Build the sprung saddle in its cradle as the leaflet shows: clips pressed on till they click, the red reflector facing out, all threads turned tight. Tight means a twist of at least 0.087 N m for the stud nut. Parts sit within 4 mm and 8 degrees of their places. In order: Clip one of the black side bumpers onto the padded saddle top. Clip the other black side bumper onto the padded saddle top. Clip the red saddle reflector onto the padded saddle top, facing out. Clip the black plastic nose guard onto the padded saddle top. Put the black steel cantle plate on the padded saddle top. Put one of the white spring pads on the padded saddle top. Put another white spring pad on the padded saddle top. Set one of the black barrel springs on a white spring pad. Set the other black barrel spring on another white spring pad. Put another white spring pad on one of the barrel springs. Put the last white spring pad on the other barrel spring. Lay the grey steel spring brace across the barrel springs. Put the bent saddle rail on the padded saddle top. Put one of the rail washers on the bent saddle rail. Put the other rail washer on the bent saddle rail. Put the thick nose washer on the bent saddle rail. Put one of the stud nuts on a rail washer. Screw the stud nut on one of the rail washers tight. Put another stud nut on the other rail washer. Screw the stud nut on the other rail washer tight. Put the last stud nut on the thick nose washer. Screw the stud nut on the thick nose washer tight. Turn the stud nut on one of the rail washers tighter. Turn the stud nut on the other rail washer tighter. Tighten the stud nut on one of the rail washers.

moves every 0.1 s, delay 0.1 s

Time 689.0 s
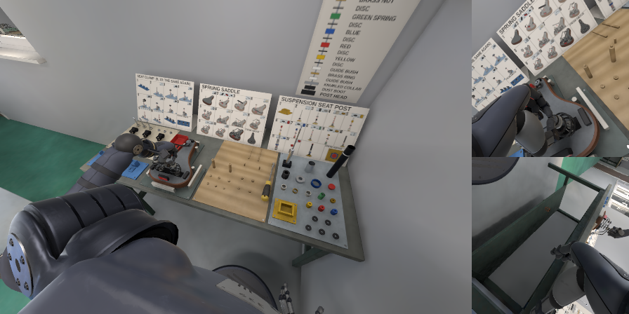C549 R559688247552530580415522548096t515488623i521606624m504606625r487607622l472604602e534609147 L433633360500600500469500405000t518464605i519445608m507457572r490460564l479461557e389602267 E532549

Lt503478485m500500497r500500497l500500498
Lt503478485i506523481m500500497r500500497l500500498
Lt503478484i506523480m500500497r500500497l500500498
Lm500500497l500499498
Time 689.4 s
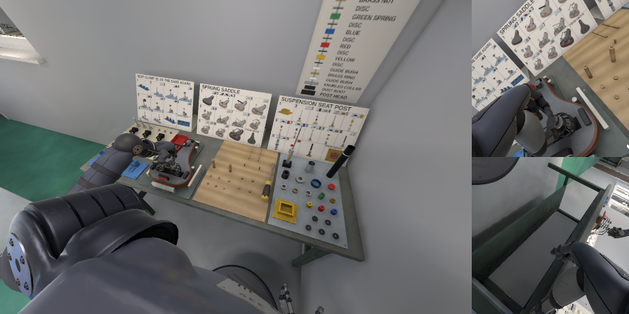C549 R559688247552530580415522548096t515488623i521606624m504606625r487607622l472604602e534609147 L433633360501600500469500405000t518464606i519446609m507457568r490460561l479460555e389602267 E532549

Lm500500497r500499497l500499498
Lm500500497l500499498
Lm500499498
Lr499499499l500499499
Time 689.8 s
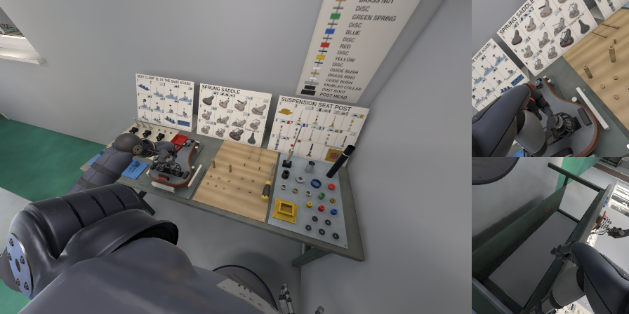C549 R559688247552530580415522548096t515488623i521606624m504606625r487607622l472604602e534609147 L433633360501600500469500405000t518463606i519445609m507457564r491459557l479459552e389602267 E532549

Lm500499499l500499499
Lm500499499r499499499
Lr500498499
hold
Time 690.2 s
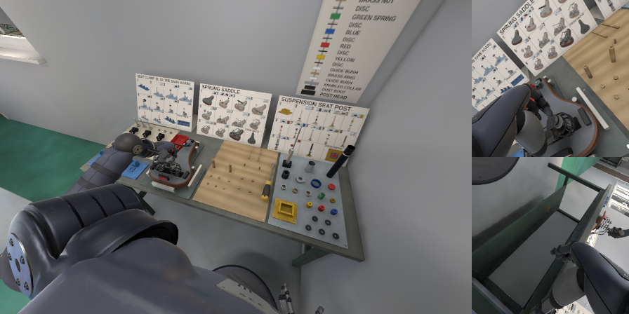C549 R559688247552530580415522548096t515488623i521606624m504606625r487607622l472604602e534609147 L433633360501600500469500405000t518463606i519445609m507455563r490457556l478458551e389602267 E532549

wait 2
L501501500500510500500
L501501500500520501500
L501501500500524500500
L501501500500524500500
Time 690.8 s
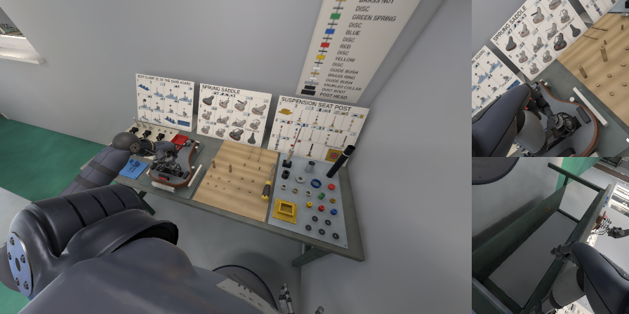C549 R559688247552530580415522548096t515488623i521606624m504606625r487607622l472604602e534609147 L433633360500600500452500412000t519463606i519446609m507455563r490457556l478458551e387598269 E532549

L502501499500524500500t501478484
L502501499500524500500
L502501499500525500500
L502501498500523500500
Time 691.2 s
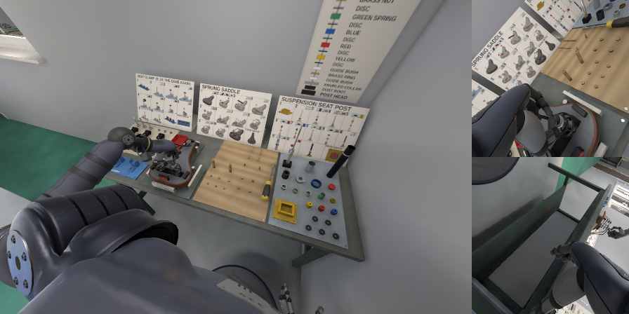C549 R559688247552530580415522547096t515488623i521606624m504606625r487607622l472604602e534609147 L433633360500600500428500431000t521463606i519445609m507455563r490457556l478458551e385595272 E532549

L502501498500515500500
hold
hold
hold
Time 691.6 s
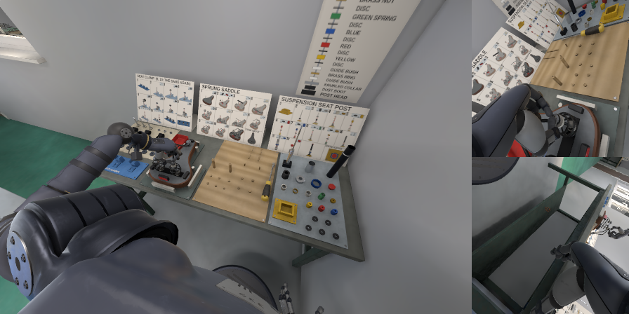C549 R559688247552530580415522548096t515488623i521606624m504606625r487607622l472604602e534609147 L433633360501600501414501449000t521463606i519446609m507455563r490457556l478458551e384593276 E532549

L501499499500500500500
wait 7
Lt499484490i504518487
L500499499t499495498i501506497
Lt500501500i500499500
Lt500503500i500498500
Lt501504500i500496500
L500500500t500505500i499494500m500500501
Lt499504500i499493499m500501505r500501502l500501501
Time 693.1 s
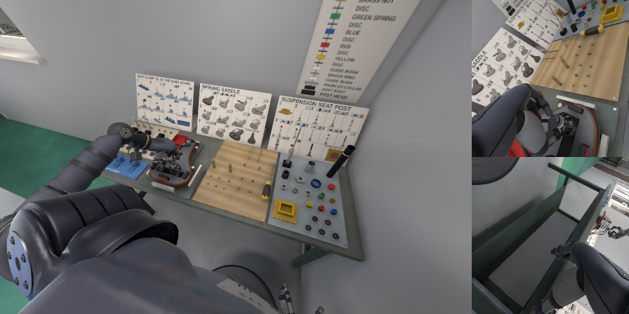C549 R559688247552530580415522548096t515488623i521606624m504606625r487607622l472604602e534609147 L433633360501600501414501449002t521466606i519443609m507455563r490457556l478458551e384593276 E532549

Lt497502500m500502507r500502506l501502505
Lm500502508r500502504l500502504
Lm499500506r500501507l501502506
Lm499499504r500501505
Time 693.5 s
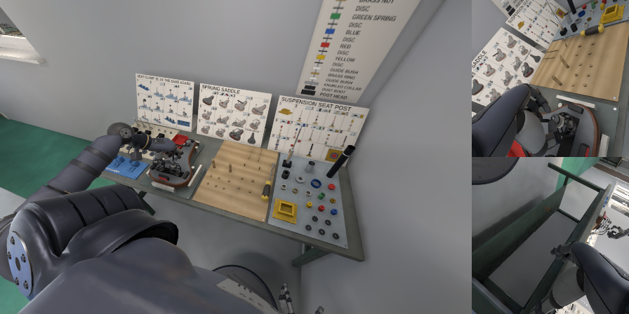C549 R559688247552530580415522548096t515488623i521606624m504606625r487607622l472604602e534609147 L433633360501600501414501449007t518469606i518437608m507457569r490459560l478460555e384593276 E532549

Lm500499503l501500504
Li500501499m500500502r500500502l500500502
L501498499r500500501
L501495499
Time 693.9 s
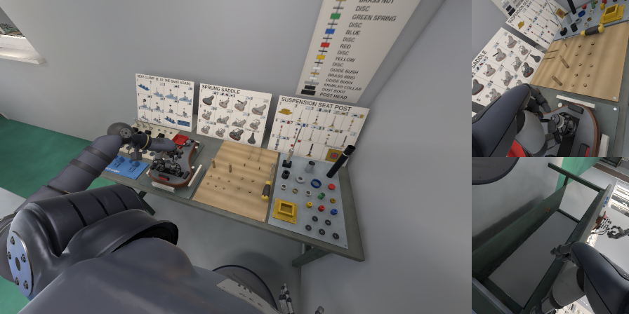C549 R559688247552530580415522548096t515488623i521606624m504606625r487607622l472604602e534609147 L433633360501600501414501449007t518469606i518437608m506457574r490460565l479461559e384593276 E532549

L501494499499500501500
L501494499
L500496500
hold
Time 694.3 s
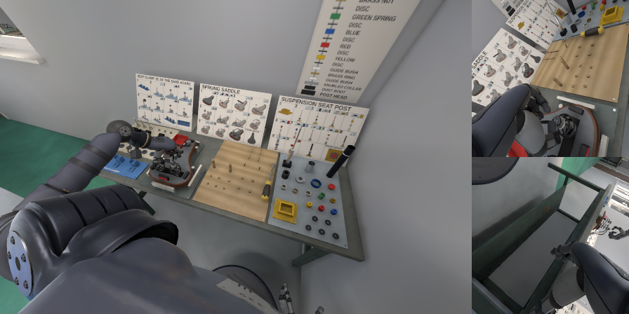C549 R559688247552530580415522548096t515488623i521606624m504606625r487607622l472604602e534609147 L433630360500600500414500449007t518469606i518437608m506457574r490460566l478461559e384592277 E532549

hold
L500500500500501500500
L500502499500503500500t500498499i500502499
L500504499500505500500t500494498i501506498m500500498r500500498l501499498
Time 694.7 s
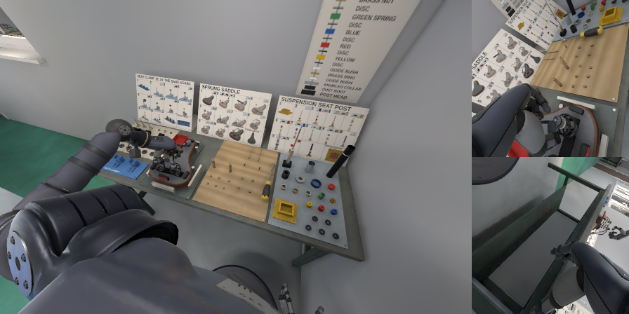C549 R559688247552530580415522548096t515488623i521606624m504606625r487607622l472604602e534609147 L433630360500600500414500450007t518469606i518437608m506457574r490460566l478461559e384592277 E532549

L501504499500508499500t500498499i501502499m500499500r499500500l501500500
L501504500500509499500t500494498i501506498m500500498r500500498l500500498
L500503500500507500500t500502501i500498501m500500501r500500501l500500501
L500502500500505500500m500500501l500500501
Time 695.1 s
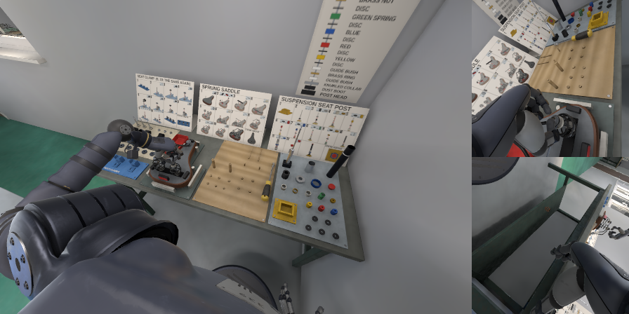C549 R559688247552530580415522548096t515488623i521606624m504606625r487607622l472604602e534609147 L433632360500600500408500460000t518464604i519442606m506457573r490460565l479461558e384591279 E532549

L500501500500504500500i499497502
L500501500500503500500
L500501500500502500500
L500502500500502500500
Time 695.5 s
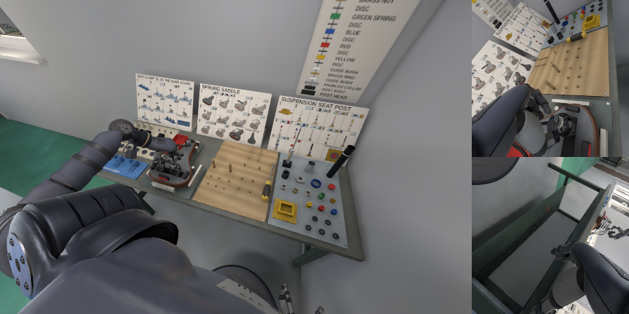C549 R559688247552530580415522548096t515488623i521606624m504606625r487607622l472604602e534609147 L433633360500600500407500465004t518467606i518439608m506456574r490460566l479461559e384591280 E532549

L500502500500502500500
L500501500500502500500t500496501i501504500
L500501499i501505500
Li501505500
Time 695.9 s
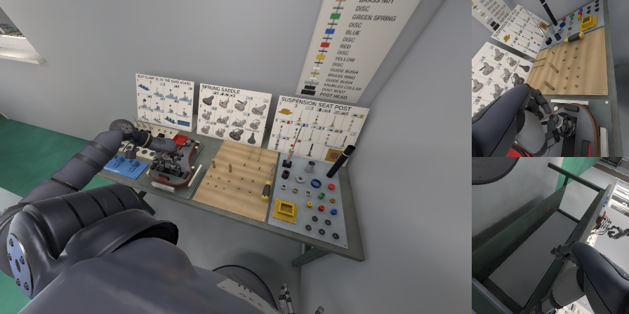C549 R559688247552530580415522548096t515488623i521606624m504606625r487607622l472604602e534609147 L433633360500600500406500467002t518465606i518441608m506456574r490460566l479461559e384591281 E532549

Lt500502500i500505500
Li500503500
Lt501493495i501508495m500500499r500500499l500500499
Lt502483490i504515489m500500497r500500497l500500497
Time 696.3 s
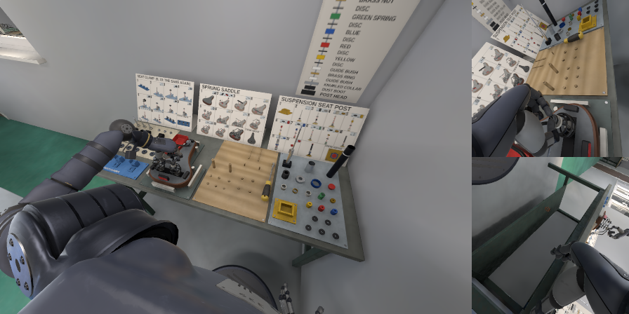C549 R559688247552530580415522548096t515488623i521606624m504606625r487607622l472604602e534609147 L433633359500600500406500467000t518466606i519445608m506456574r490460566l479461559e384591281 E532549

Lt502481488i504517487l501500497
Lt501486492i503514490m500500497r500500497l501499497
Lt501490494i502510493m500500497r500500497l501499497
Lm500500497
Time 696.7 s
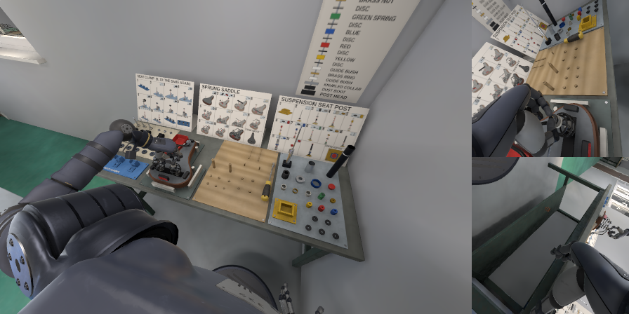C549 R559688247552530580415522548096t515488623i521606624m504606625r487607622l472604602e534609147 L433633360500600500406500467000t518465606i519445608m506456570r490460562l479460556e384591281 E532549

L500500500m500500497r500500497l500500498
Lm500500497r500499497l500500498
hold
Lm500500497r500499497l500499498
hold
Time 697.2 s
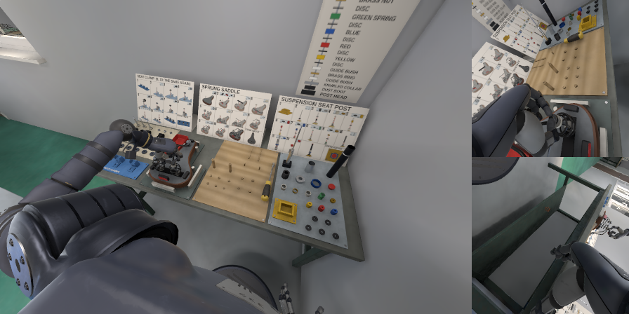C549 R559688247552530580415522548096t515488623i521606624m504606625r487607622l472604602e534609147 L433633360500600500406500467000t518465606i519445608m506456565r490459557l479459552e384591281 E532549

hold
Lm500499498r499499499l500499499
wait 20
L500500500500510500500
L500500500500520500500
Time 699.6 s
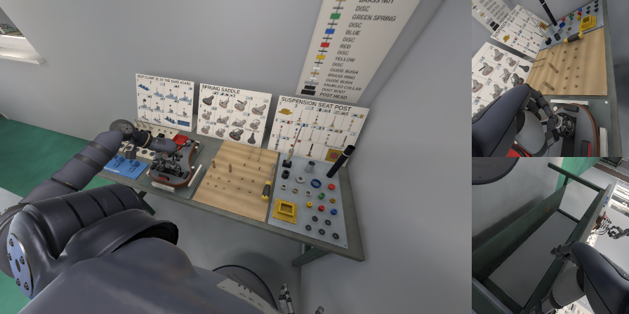C549 R559688247552530580415522548096t515488623i521606624m504606625r487607622l472604602e534609147 L433633360500600500405500469000t518465606i519445608m506455563r490458556l478458551e384591282 E532549

L501500500500524500500
L501500500501523500500
L501500499501523500500t499488494i502511492r500499499
L501500499500524500500t499486492i503514490e501485522
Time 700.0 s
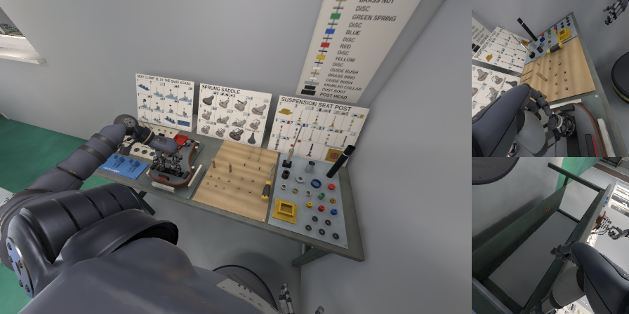C549 R559688247552530580415522548096t515488623i521606624m504606625r487607622l472604602e534609147 L434633360500600501400500502001t520466606i519445608m506455563r490458556l478458551e385587290 E532549

L500500500499524500500t499483490i503516488
L500500500500522500500t499486492i500513491
L501499502501513500500t501484490i502513491
Lt501482488i503515489
